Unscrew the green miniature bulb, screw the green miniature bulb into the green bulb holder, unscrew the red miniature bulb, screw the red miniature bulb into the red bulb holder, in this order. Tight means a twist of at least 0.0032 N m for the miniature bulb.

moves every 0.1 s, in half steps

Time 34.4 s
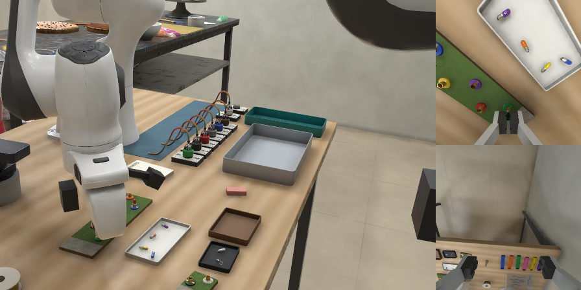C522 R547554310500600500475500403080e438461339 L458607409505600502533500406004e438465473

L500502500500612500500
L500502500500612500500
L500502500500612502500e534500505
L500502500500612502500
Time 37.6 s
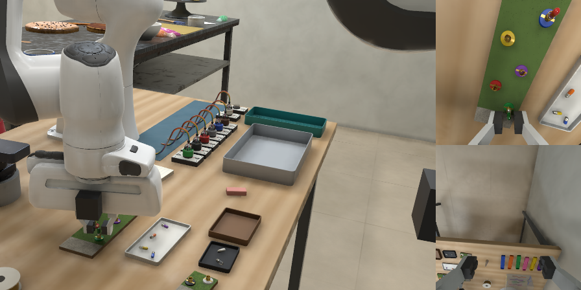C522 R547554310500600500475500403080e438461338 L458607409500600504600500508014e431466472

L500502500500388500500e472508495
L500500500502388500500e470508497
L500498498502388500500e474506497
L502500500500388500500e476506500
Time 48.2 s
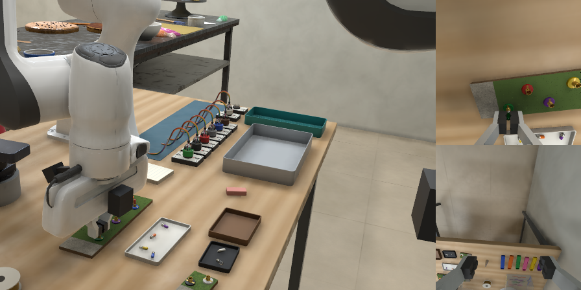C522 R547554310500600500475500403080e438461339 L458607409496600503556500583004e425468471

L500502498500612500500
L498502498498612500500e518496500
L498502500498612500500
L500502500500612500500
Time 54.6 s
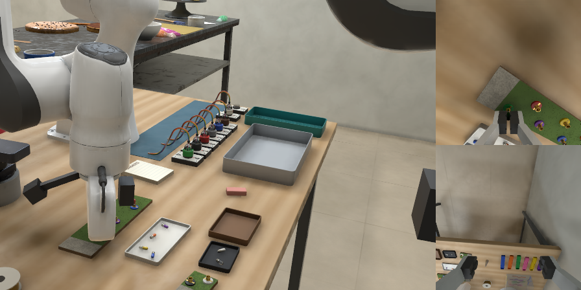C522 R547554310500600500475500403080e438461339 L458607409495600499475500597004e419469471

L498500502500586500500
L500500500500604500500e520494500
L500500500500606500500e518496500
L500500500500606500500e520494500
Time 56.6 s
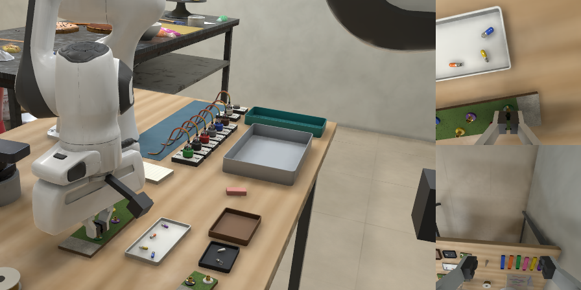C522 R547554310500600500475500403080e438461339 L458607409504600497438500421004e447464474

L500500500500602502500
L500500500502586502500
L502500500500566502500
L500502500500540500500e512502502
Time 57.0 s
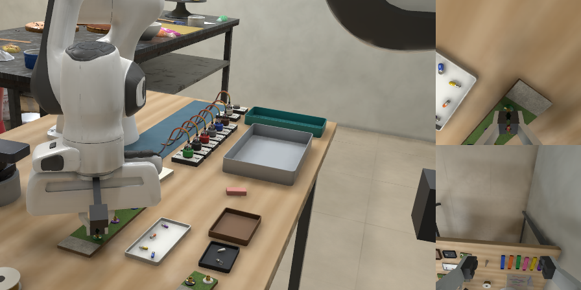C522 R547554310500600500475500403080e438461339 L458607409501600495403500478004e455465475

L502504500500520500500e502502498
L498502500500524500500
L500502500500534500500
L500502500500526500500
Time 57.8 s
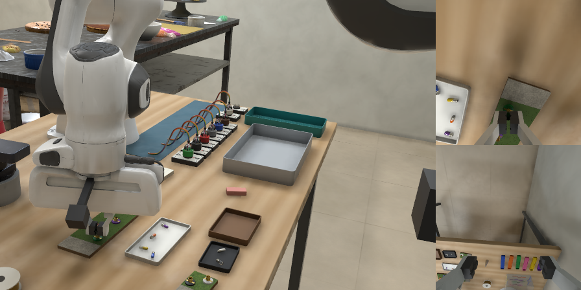C522 R547554310500600500475500403080e438461339 L458607409500600495400500504004e458465476

L502502500500498500500
L502502500
L500498500
L500486500
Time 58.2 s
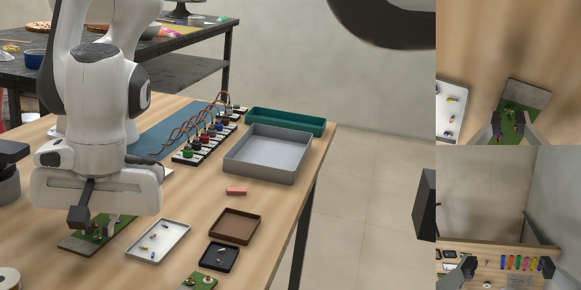C522 R547554310500600500475500403080e438461339 L458608409500600495400500503018e458465476

L502474502
L508476518500498500500
L513486538500494500500
L525490555500490500500
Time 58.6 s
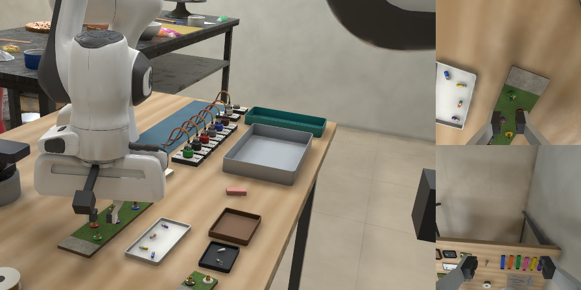C522 R547554310500600500475500403080e438461339 L459603412500600495400500502018e457461481

L529492567500488500500
L531498573502486500500
L529502573502488502500
L525506561500490502500
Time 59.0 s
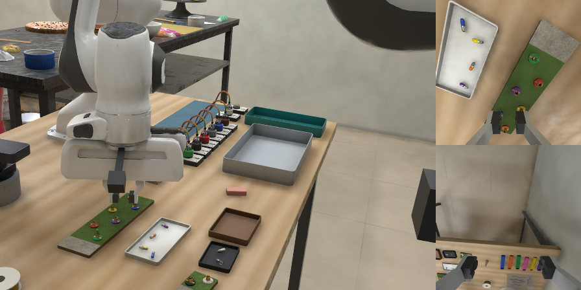C522 R547554310500600500475500403080e438461339 L466602429500600495400500492018e458457489

L519508546500492500500
L509508526
hold
hold
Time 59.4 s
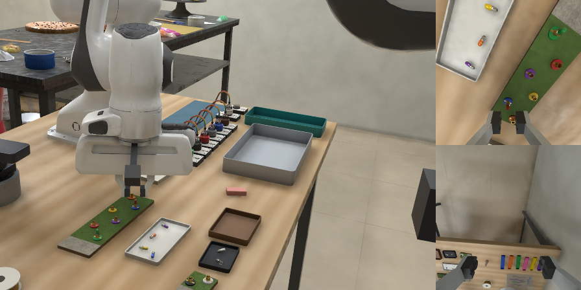C522 R547554310500600500475500403080e438461339 L468603435500600495401500488018e459457490

hold
L500508500
L502514502
L500516502
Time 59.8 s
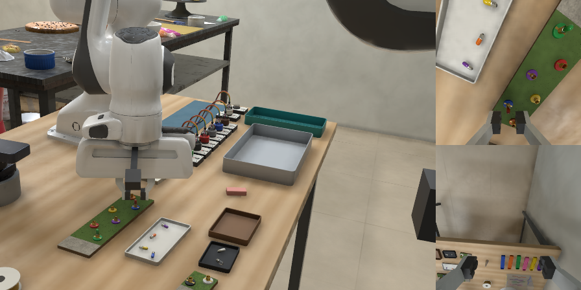C522 R547554310500600500475500403080e438461339 L469606436500600495401500488018e459458488

L500514500
L500510500
L500506500
hold
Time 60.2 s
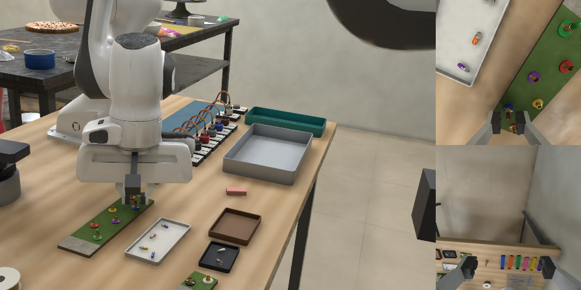C522 R547554310500600500475500403080e438461339 L468607435500600495401500488018e460459485

hold
hold
L500500500500498500493
hold
hold
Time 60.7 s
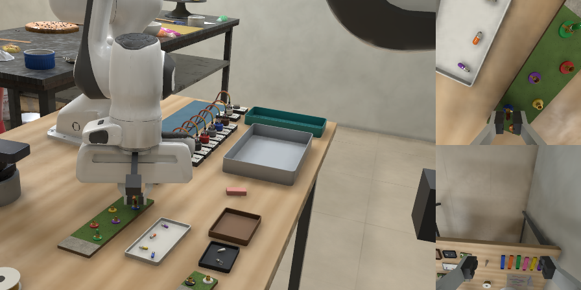C522 R547554310500600500475500403080e438461339 L468607435501600495401500487011e460459485

L500500500500500500496
hold
L500500500500500500497
hold
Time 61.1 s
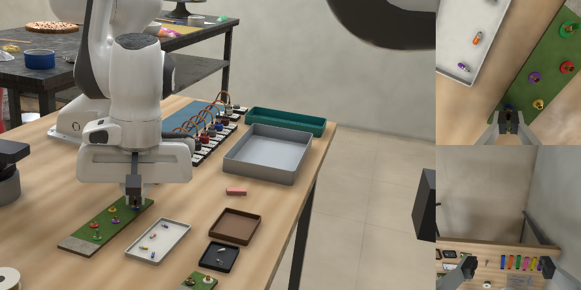C522 R547554310500600500475500403080e438461339 L468607435501600495401500487004e460459485

hold
L500500500500474500504
L500500500500428500500e468498489
L500500500500398500500e456498485
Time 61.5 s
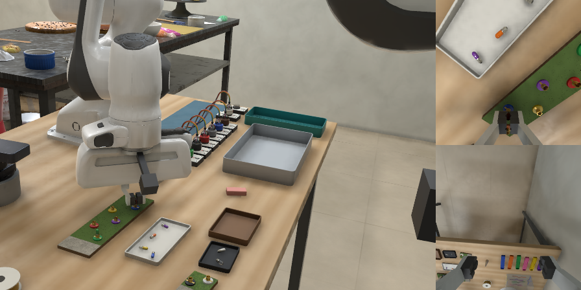C522 R547554310500600500475500403080e438461339 L468607435501600496412499452004e457459484

L500500498500388498500
L500500500502386498500
L500500500500388500500
L500500500500388500500
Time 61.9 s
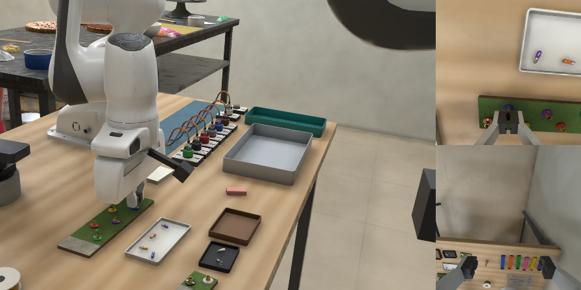C522 R547554310500600500475500403080e438461339 L469607435504600498471499404004e449459482

L500500500502388498500
L500500500502390498500
L500500500500390500500e464504491
L500500500500388500500
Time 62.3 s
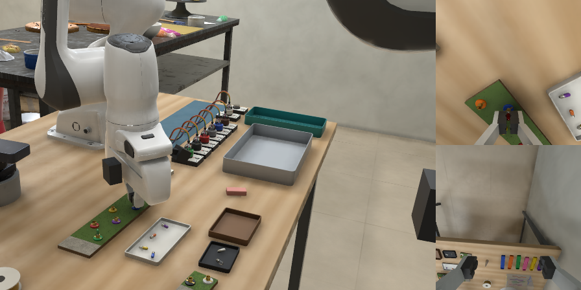C522 R547554310500600500475500403080e438461338 L469607435503600503564500423004e442459480

L498500500500388498500
L500500500502390498500
L500500500502390500500
L500500500500388500500
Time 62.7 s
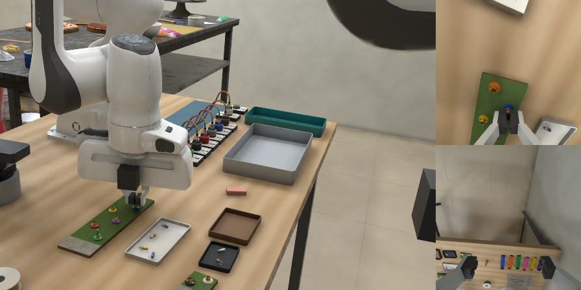C522 R547554310500600500475500403080e438461338 L469607435500600505600500500004e436460479

L498500500500388500500e476506494
L500500500500388500500e474506493
L500500500500390500500e480506496
L500500500500390500500e482504496
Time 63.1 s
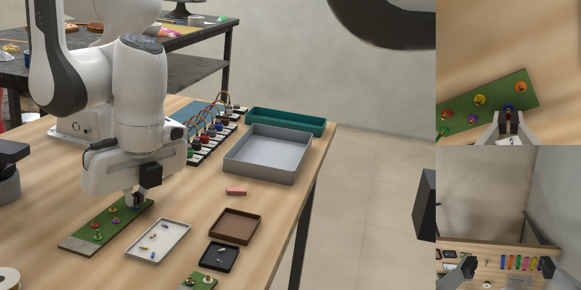C522 R547554310500600500475500403080e438461338 L469607436496600503564500577004e431461478

L500500500500388500500
L500500500500388500500
L500500500500388500500
L500500500500390500500e478506496
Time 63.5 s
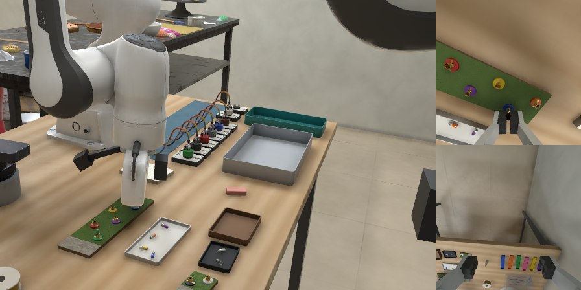C522 R547554310500600500475500403080e438461339 L468607435496600499492500600004e428462477

L500500500500390500500e474508495
L500500500500388500500e476506498
L500500500500388500500e478506498
L500500500500416502500e484506498
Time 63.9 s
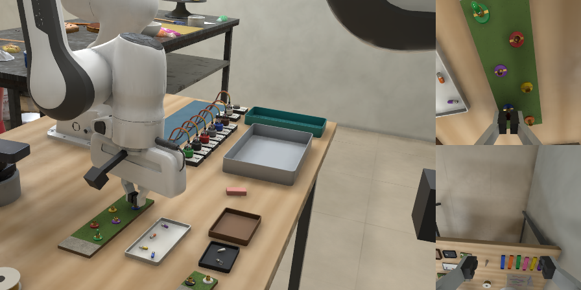C522 R547554310500600500475500403080e438461338 L468607435498600496418500557004e422464477

L500500500500462502500e494502500
L500500500500492500500
hold
hold
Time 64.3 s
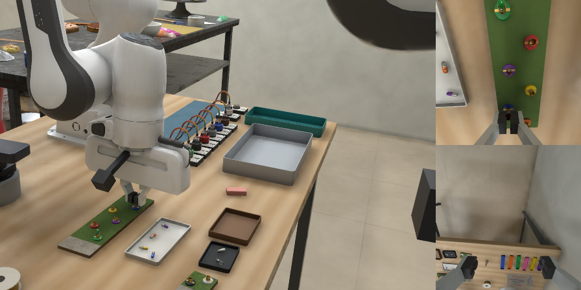C522 R547554310500600500475500403080e438461339 L468607435498600496410500543004e422464477

L500500500500500500510
hold
hold
hold
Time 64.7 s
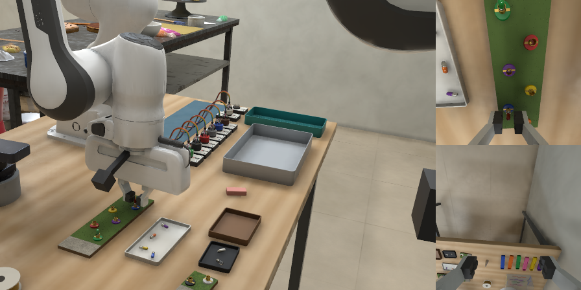C522 R547554310500600500475500403080e438461339 L468607435498600496409500543014e422464477

L500500500500526500500
L500500500500574500500
L500500500500604500500
L500500500500612500500e518494502
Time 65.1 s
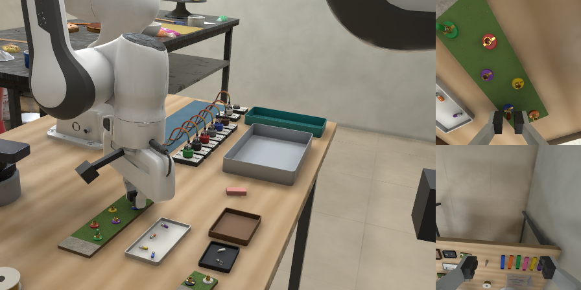C522 R547554310500600500475500403080e438461339 L468607435496600497449500586014e425463477

L500500500500614500500e514496502
L500500500500614500500e516496502
L498500500500612500500
L500500500500610500500
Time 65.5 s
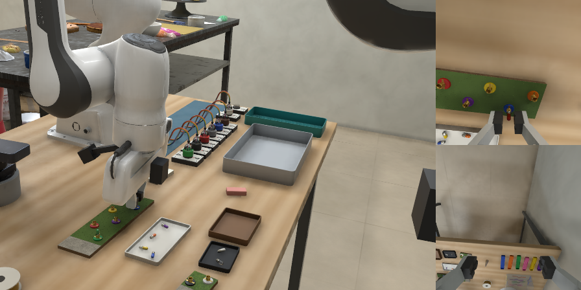C522 R547554310500600500475500403080e438461339 L468607435495600502534500594014e429462478

L500500500500612500500
L500500500500612500500e514496504
L500498498500610500500e512496504
L500500500500610500500e516496504
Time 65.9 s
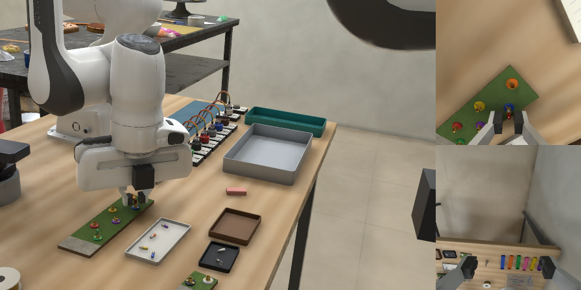C522 R547554310500600500475500403080e438461339 L468607435498600505590500544014e433461478

L500500500498612500500e518496504
L500500500498612500500
L500500500500612500500
L500500500500610500500
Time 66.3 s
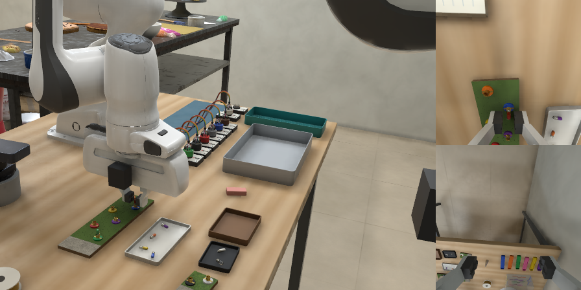C522 R547554310500600500475500403080e438461339 L468607435502600505586500448014e437460479

L500500500500610500500
L502500500500612500500
L502500500498612500500
L500500500498610502500e528498507
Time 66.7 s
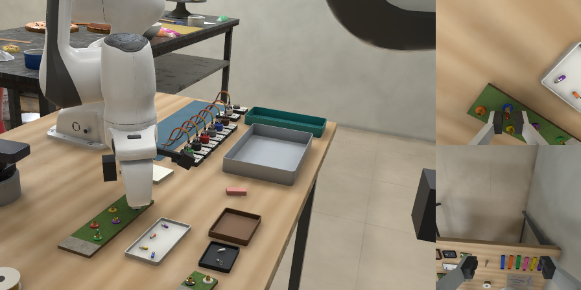C522 R547554310500600500475500403080e438461339 L468607435505600501515500401014e444459481

L498500500500610502500
L500498500500612500500
L502500502500612500500
L500500500500610500500
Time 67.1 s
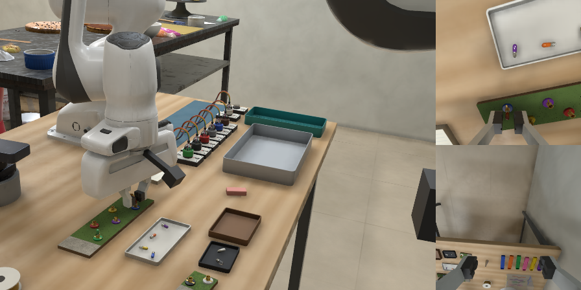C522 R547554310500600500475500403080e438461339 L468607435504600497433501425014e450459483

L500500500500610502500
L500500500500612502500
L502502502500586502500
L500502502500538502500
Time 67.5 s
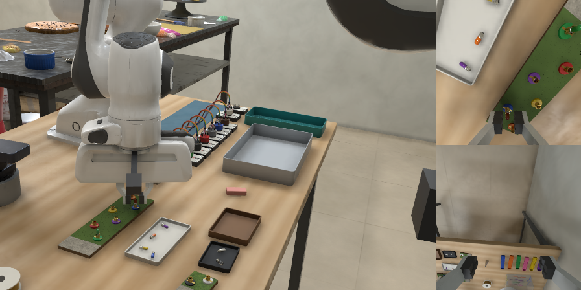C522 R547554310500600500475500403080e438461339 L468607435501600495401500485014e458459485

hold
hold
hold
L500500500500498500495
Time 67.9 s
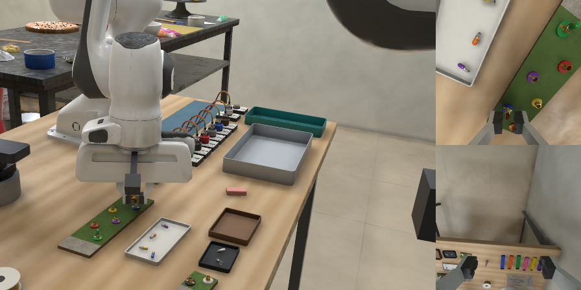C522 R547554310500600500475500403080e438461339 L468607435500600495401500488014e459459486

hold
L500500500500500500495
L502500500500500500496
L500500500500500500497
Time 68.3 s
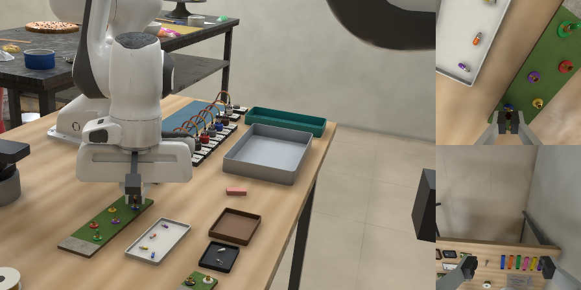C522 R547554310500600500475500403080e438461339 L468607435500600495401500488005e459459486

L500500500
L500500500500500500497
hold
L500500500500474500500
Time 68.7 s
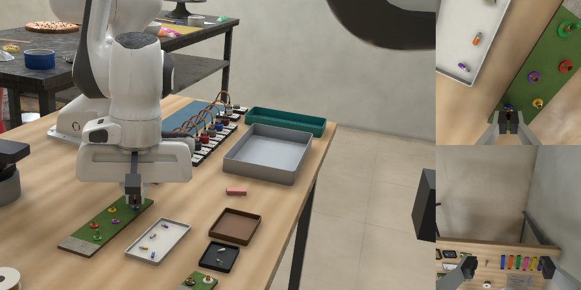C522 R547554310500600500475500403080e438461339 L468607435501600495401500485004e459459486

L502500500500428500504e468498487
L502500500500396500500
L500500500500388498500
L500500500500388498500
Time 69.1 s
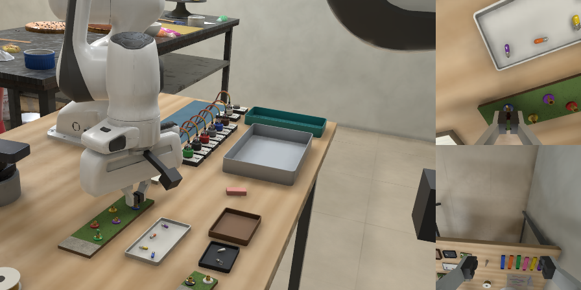C522 R547554310500600500475500403080e438461338 L469607435503600497441500419004e452459483

L500500500500388498500
L500500500502388500500
L498500500502388500500
L498500500500388500500e462504489
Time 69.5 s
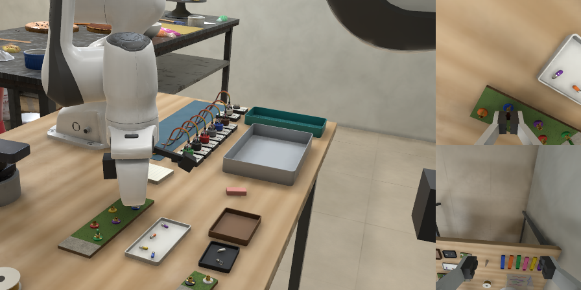C522 R547554310500600500475500403080e438461338 L469607435504600501514500401004e445459481

L500500500500390498500
L500500500502390498500
L500500500502388500500
L500500500500388500500
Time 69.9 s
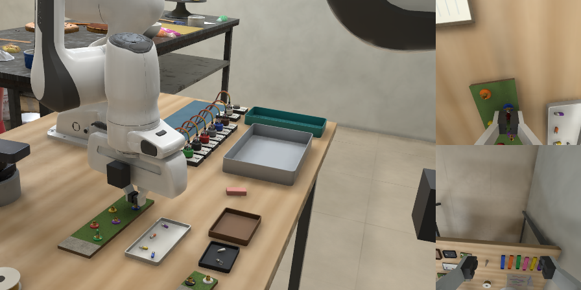C522 R547554310500600500475500403080e438461338 L469607435502600504591500458004e438459480

L500500500500390500500e474506493
L498500500500390500500
L500500500500388498500
L500500500502388500500
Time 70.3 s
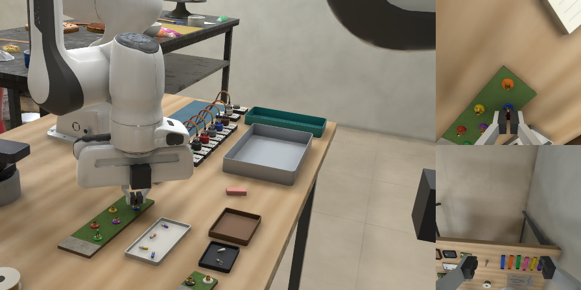C522 R547554310500600500475500403080e438461338 L469607435498600504590500543004e433460479

L500500500500388500500
L500500500500388500500e478506494
L500500500500390500500e476506496
L500500498500390500500e480506496
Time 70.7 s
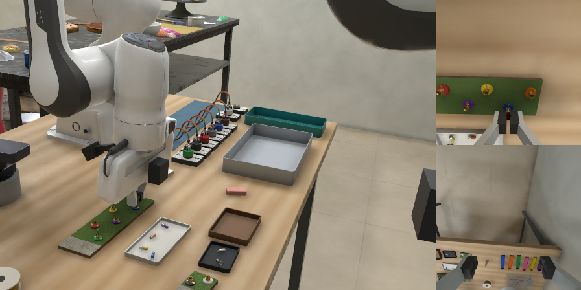C522 R547554310500600500475500403080e438461338 L469607435496600501525500597004e429461478

L500500500500388500500e482506496
L500500500500388500500e480506498
L500500500500390500500e480506498
L500500500500390502500e480506498
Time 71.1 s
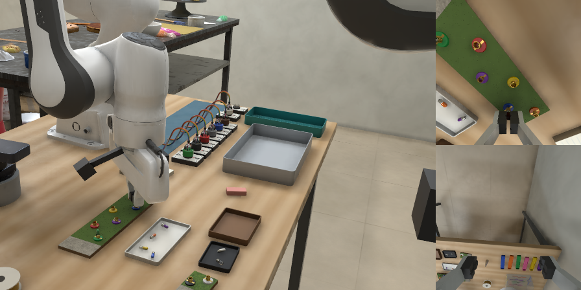C522 R547554310500600500475500403080e438461338 L469607435496600497441500581004e425463477

L500500500500388502500
L500500500500414500500
L500500500500462498500
hold
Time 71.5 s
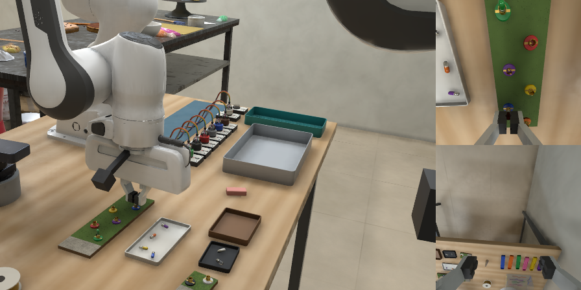C522 R547554310500600500475500403080e438461339 L469607435498600496409500543004e421464477

hold
L500500500500500502510
hold
L500500500500500500500
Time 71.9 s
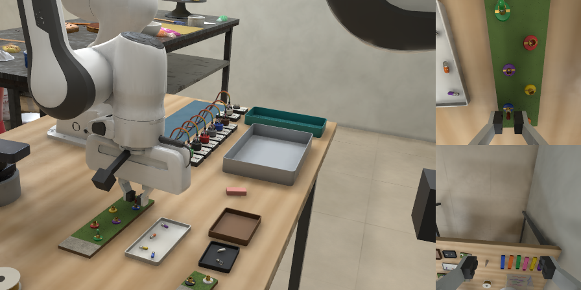C522 R547554310500600500475500403080e438461339 L469607435498600496410500543014e422464477

hold
L500500500500508500500
L500500500500548500500
L500500500500592500500e514496500
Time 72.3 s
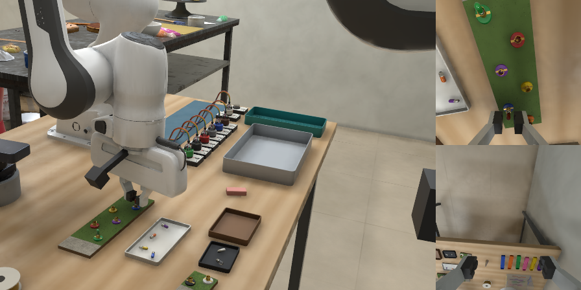C522 R547554310500600500475500403080e438461339 L469607435497600496424500564014e423463477

L500500500500612500500e516496500
L500500500500614500500e518496500
L500500500500612500500
L500500500500612500500
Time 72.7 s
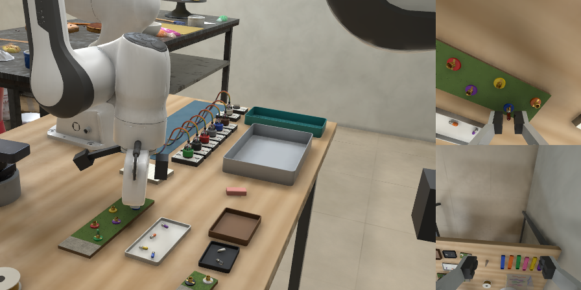C522 R547554310500600500475500403080e438461339 L469607435495600500502500600014e427462477

L500500500500612500500
L500500500500612500500e514496502
L500500500500612500500e512498502
L500500500500610500500e516496502
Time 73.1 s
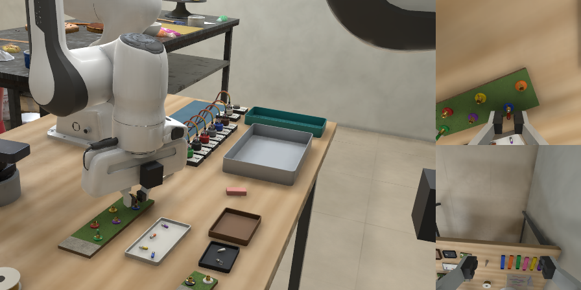C522 R547554310500600500475500403080e438461339 L469607435496600504571500570014e431461478

L500500498500610500500e518496502
L500500500500612500500e518496504
L500500500498612500500e520496504
L500500500498610500500
